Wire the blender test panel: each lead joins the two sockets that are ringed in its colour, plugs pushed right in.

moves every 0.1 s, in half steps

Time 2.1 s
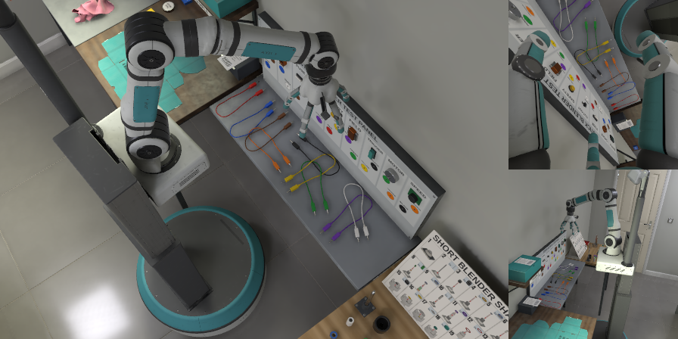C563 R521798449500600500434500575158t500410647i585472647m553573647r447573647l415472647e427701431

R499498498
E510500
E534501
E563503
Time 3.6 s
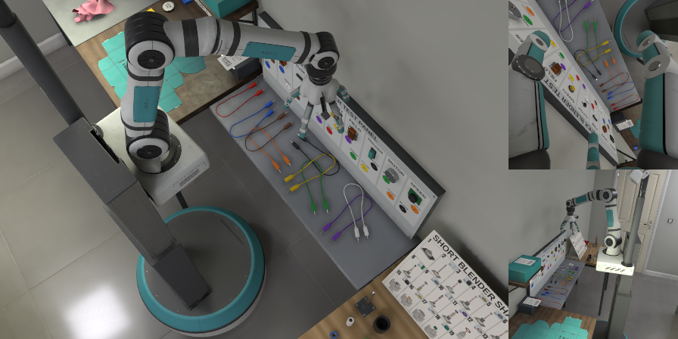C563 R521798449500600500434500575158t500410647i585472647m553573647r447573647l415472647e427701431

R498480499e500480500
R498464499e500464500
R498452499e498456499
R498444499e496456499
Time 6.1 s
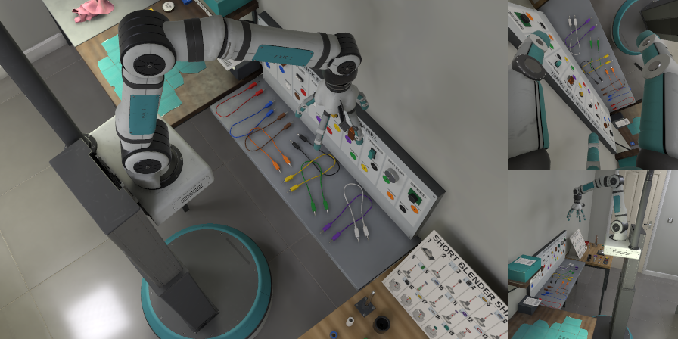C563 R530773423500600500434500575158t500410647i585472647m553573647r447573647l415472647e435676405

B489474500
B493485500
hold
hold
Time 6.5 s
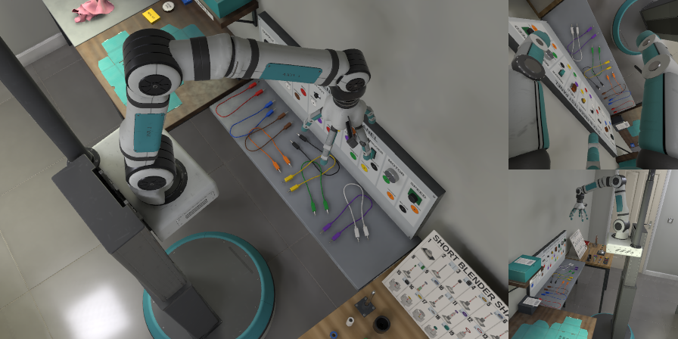C563 R532773414500600500434500575158t500410647i585472647m553573647r447573647l415472647e438676397

hold
hold
hold
hold
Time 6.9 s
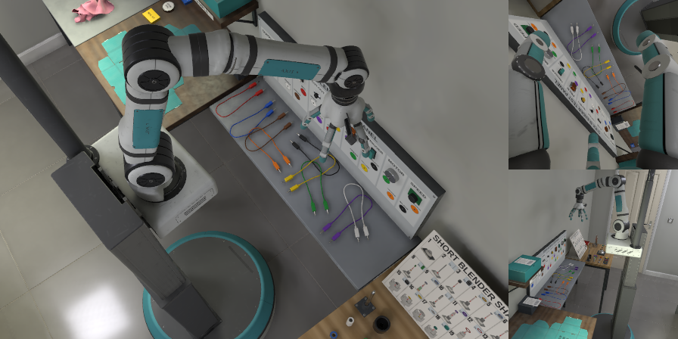C563 R532773416500600500434500575158t500410647i585472647m553573647r447573647l415472647e438676398

hold
hold
hold
R496528515501510498500t500503500i497501500m498498500r502498500l503501500
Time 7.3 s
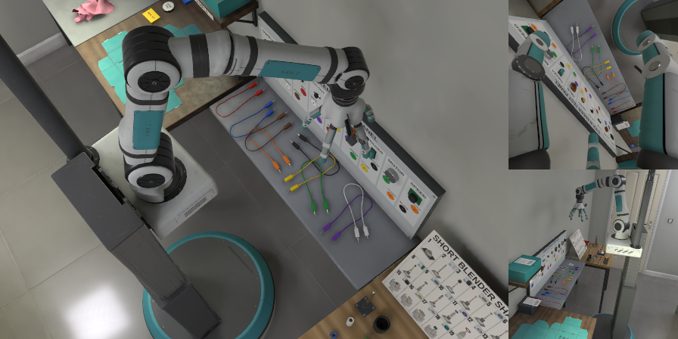C563 R532773415500600500434500575158t500410647i585472647m553573647r447573647l415472647e438676398

R493560530501522498500t500506500i494502500m496495500r504495500l506502500
R489582541500528497500t500509500i492503500m495493500r505493500l508503500
R485588545501532496500t500510500i491503500m494492500r506492500l509503500
R480590549502536494500t500509500i490503500m494492500r506492500l510503500
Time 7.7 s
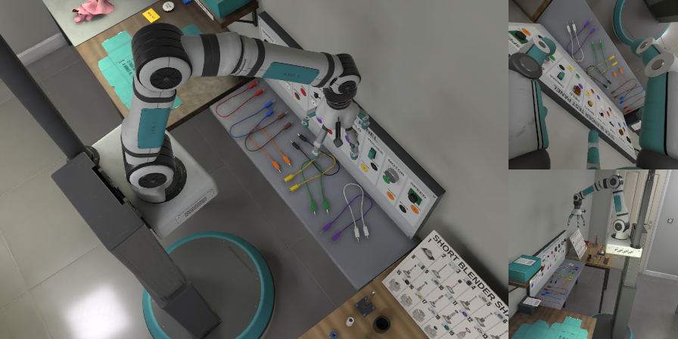C563 R530789424502600500450501586145t500420647i577475647m547565647r453565647l423475647e443678401

R477586549505536494500t500507500i490503500m494491500r506491500l510503500
R476584548505536494500t500505500i490503500m494491500r506491500l510503500
R473580545505536494500t500505500i490503500m494491500r506491500l510503500
R471576544508536494500t500506500i490503500m494491500r506491500l510503500
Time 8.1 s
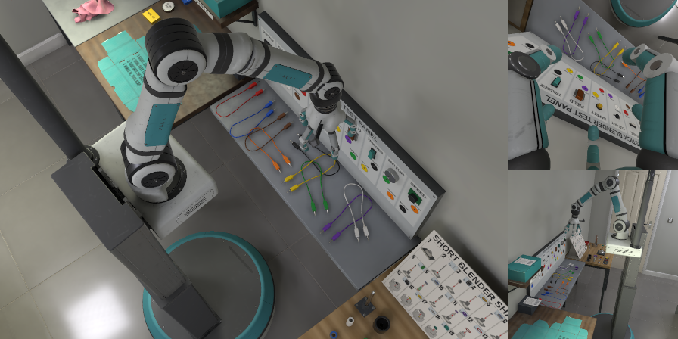C563 R526808435506600502475500597122t500428647i564479647m540555647r460555647l435479647e448681406

R468572544508536494500t500507500i490504500m494491500r507491500l510504500
R467566543508536494500t500508500i489504500m493491500r507491500l511504500
R468562541509536495500t500509500i489504500m493491500r507491500l511504500
R467560540511536496500t500509500i489503500m493491500r507491500l511503500
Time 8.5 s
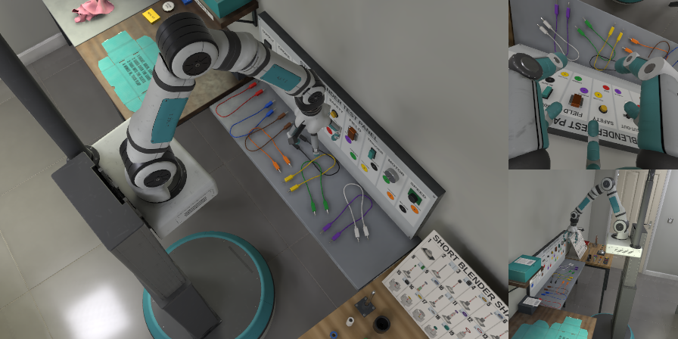C563 R520822443511599504499496600101t500436647i554483647m533545647r467545647l446483647e453684412

R465556539511536496500t500509500i489503500m493491500r507491500l511503500
R465552539511536496500t500508500i489503500m493490500r507490500l511503500
R466550537513534497500t500509500i489504500m493490500r507490500l511504500
R466546537514534496500t500510500i489504500m493490500r507490500l511504500
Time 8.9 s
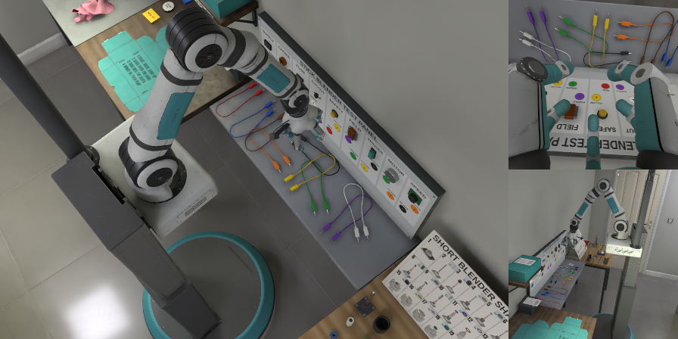C563 R512836454516598509528486595073t500448647i539487647m524533647r476533647l461487647e456688419

R465542536515536497500t500511500i489504500m495494500r504495500l511504500
R465538536516534500500t500511499i494502499m496495499r504495499l506502499
R468538535516534500500t500511499i495501499m497496499r503496499l505501499
R468536535516534500500t500511500
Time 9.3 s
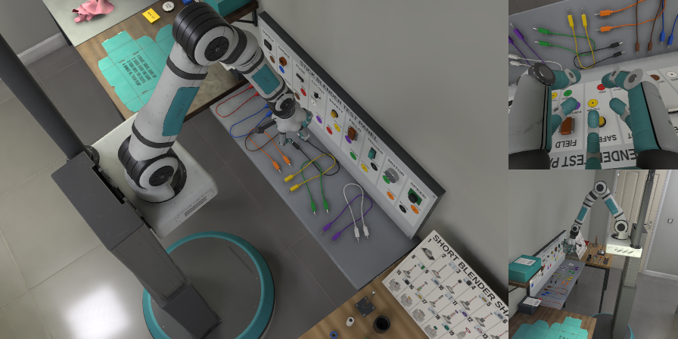C563 R505845462520597515551476583052t500462646i530490646m519526647r481526647l470490646e458692426

R468532535516534500500t500509497i486505494m492488494r508488494l514505494
R468530538517534501500t500499500i499500500m500499500r500499500l501500500
R468528538517532501500t500500501
R469526537519532503500t500505499i496501499m497497499r502497499l504501499
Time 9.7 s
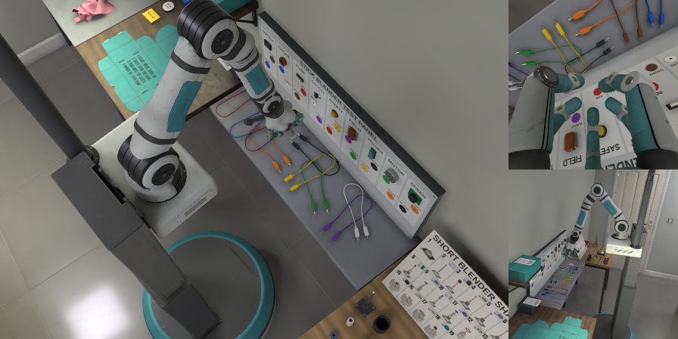C563 R500851469524595520568469566039t500468645i524492644m515520644r485520644l476492644e459696434

R475524533517532501500t500520491i476508486m485480486r515480486l524508486
R477524530517534501500t500501500i503499501m502502501r499502501l497499501
R481524529517534501500t500495503
R482522527516534500500
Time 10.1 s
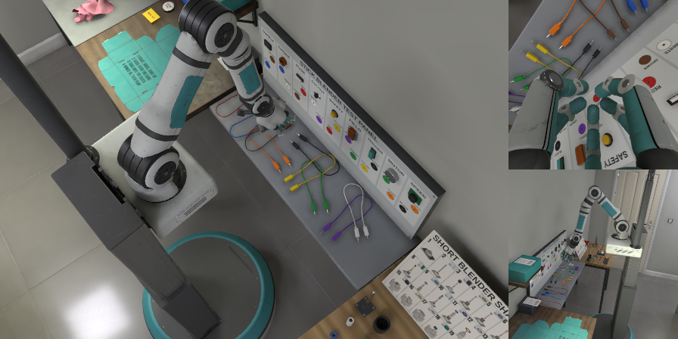C563 R494858478529592526584462539031t500474645i521493644m513518644r487518644l479493644e458701442

R484520526516532500500
R487520525517532499500
R488520524517534499500
R491518524517534499500
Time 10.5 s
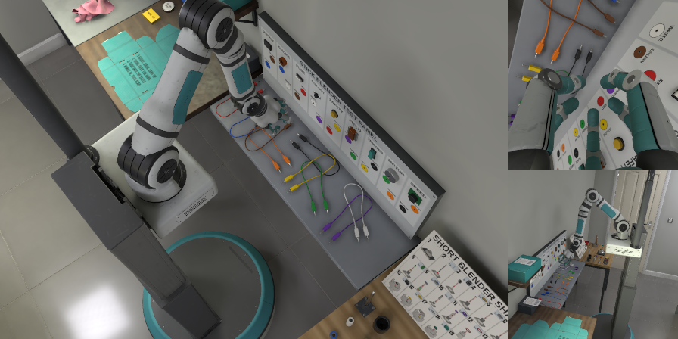C563 R491862484537589528590459512043t500470647i528491646m518524646r483524646l472490646e456707450

R491518524517532499500m500501500
R491518524517532499500
R492516525517534499500
R492514525518534497500
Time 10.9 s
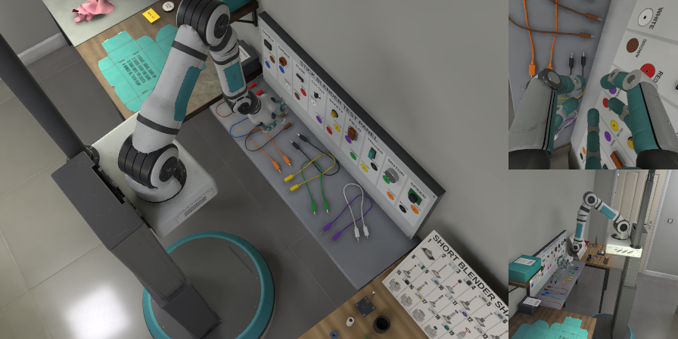C563 R489866490545585529589458484043t500470647i528490646m518524646r483524646l472490646e453713457

R491514526518532497500
R491516526518532497500
R491514526520532498500
R490514528520530498500
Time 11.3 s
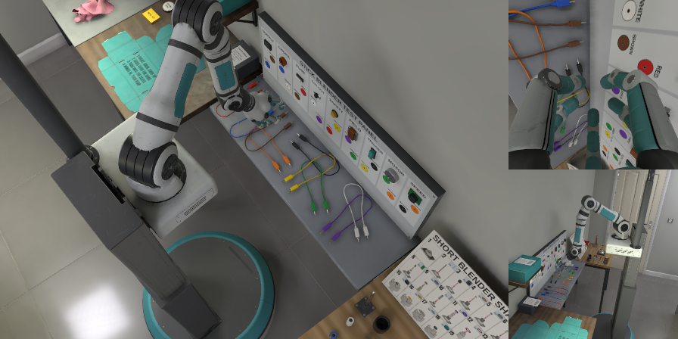C563 R488870496553580528581461457043t500470647i528490646m518524646r483524646l472490646e448719464

R488514529520530498500
R488514529523530498500
R486512530523530498500
R483512533523530498500
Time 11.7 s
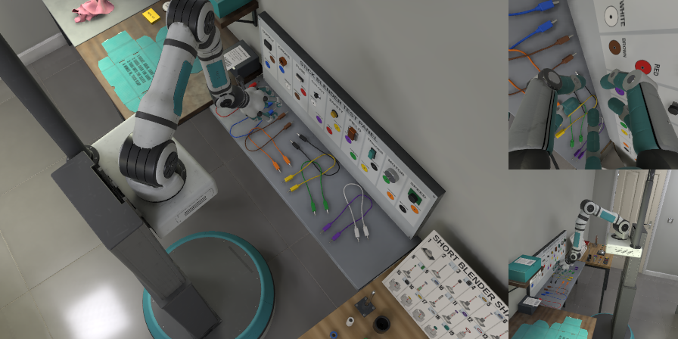C563 R485873503561575527568468434043t500470647i528490646m518524646r483524646l472490646e442726470

R482512534523528501500
R480514533524528502500
R479514534526528501500
R475514536526528501500
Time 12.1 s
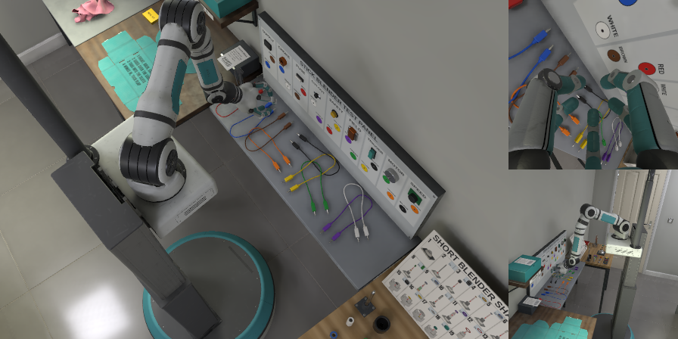C563 R481876512566570526552482417043t500470647i528490646m518524646r483524646l472490646e435732475

R473512538524526502500
R471512538526526503500
R468514538527526505500
R465514539526526506500
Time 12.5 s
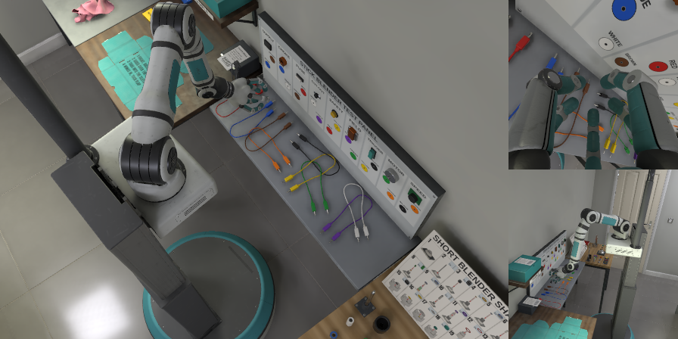C563 R476879519569567526537498407043t500470647i528490646m518524646r483524646l472490646e428739478

R464512540526524506500
R468512535523520507500
R473510529519516505500
R476506522515512504500
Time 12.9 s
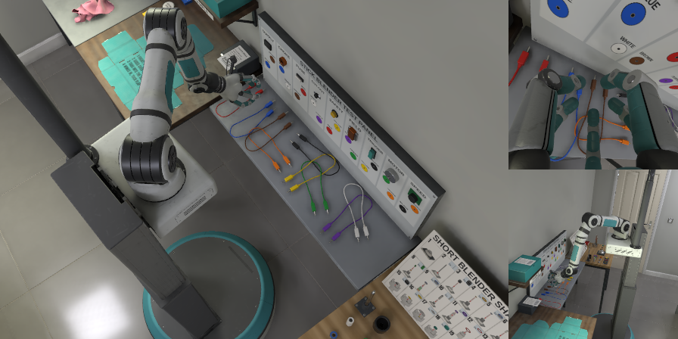C563 R468883529571566526519518403043t500470647i528490646m518524646r483524646l472490646e421744480

R483502514512510505500
R491500505
hold
R500498497
hold
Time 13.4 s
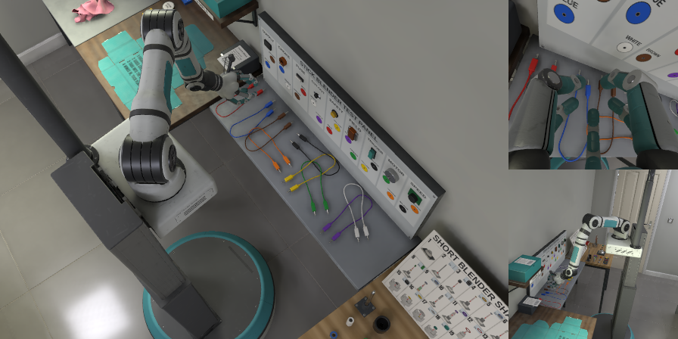C563 R466883531571566526514523404043t500470647i528490646m518524646r483524646l472490646e420746481

hold
R500498497501500498500
R506502502
R518510510
R528522516500500503500
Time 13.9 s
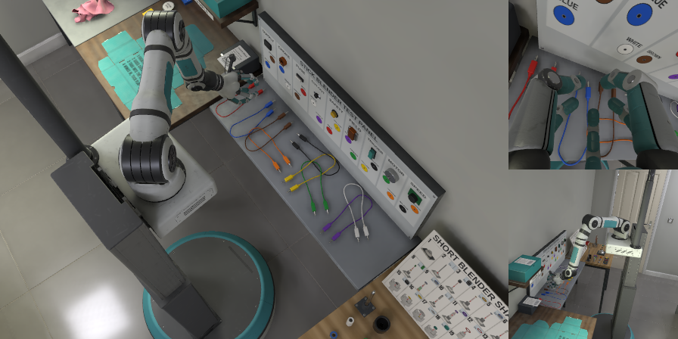C563 R467884532571565526514523404043t500470647i528490646m518524646r483524646l472490646e421748481

R534536518498500506500
R534546518497500510500
R527554518498498512500
R521556512497498510500
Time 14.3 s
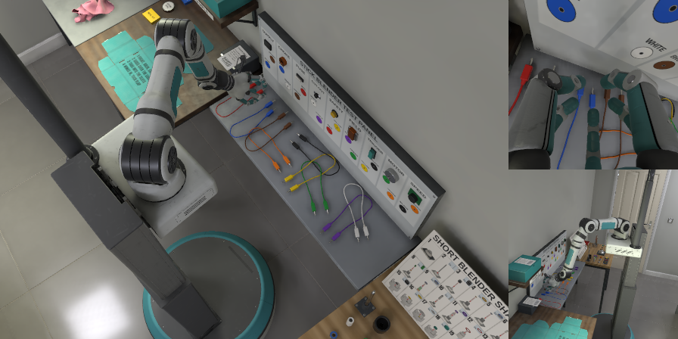C563 R474893536568570525512522403043t500470647i528490646m518524646r483524646l472490646e427757481

R515556507
R510548503499500504500
R506536500
R504520498
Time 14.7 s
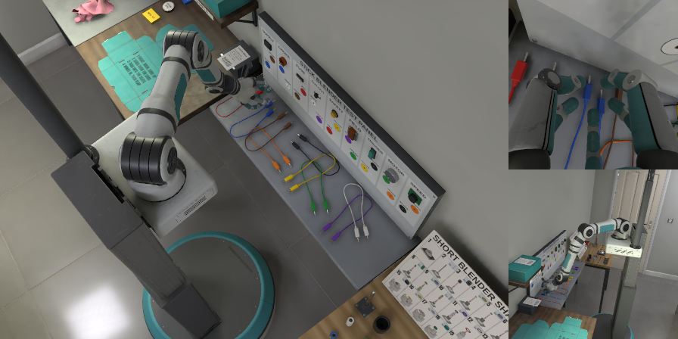C563 R477905538564573523512521403043t500470647i528490646m518524646r483524646l472490646e429767481

hold
hold
hold
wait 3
R501496496
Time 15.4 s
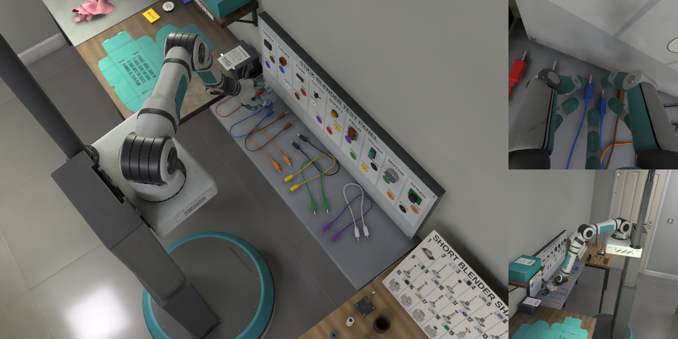C563 R477907538564573524512521403043t500470647i528490646m518524646r483524646l472490646e430768481

hold
hold
R500496497
hold
R501498498
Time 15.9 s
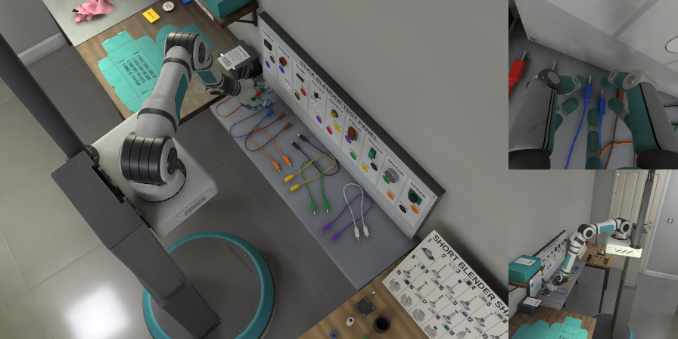C563 R477906538564573524512521403043t500470647i528490646m518524646r483524646l472490646e430768481

R507504498
R514512496
R519520495
R523524498502498501500
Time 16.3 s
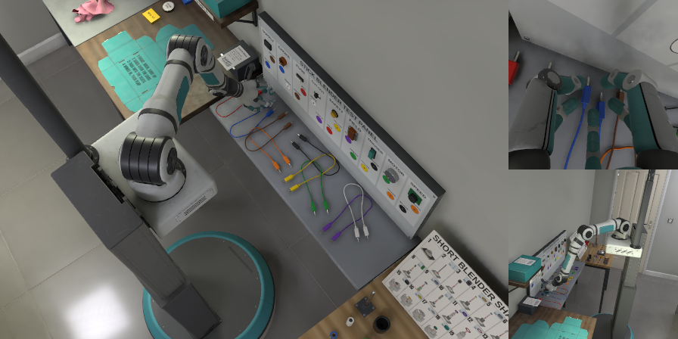C563 R480909538564573524512521403043t500470647i528490646m518524646r483524646l472490646e431771480

R518524497
R513522497
R507518498
R503510500
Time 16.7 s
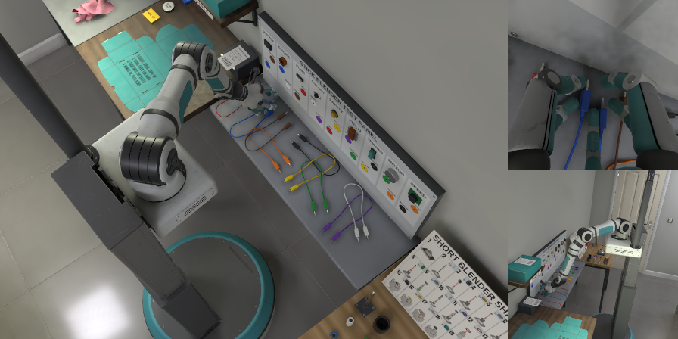C563 R483914538564573524513521403043t500470647i528490646m518524646r483524646l472490646e433777479

R500504497
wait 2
R500498497
Rt500502500i499501500m499499500r500499500l500501500
R500502497t500505500i496502500m497496500r502496500l504502500
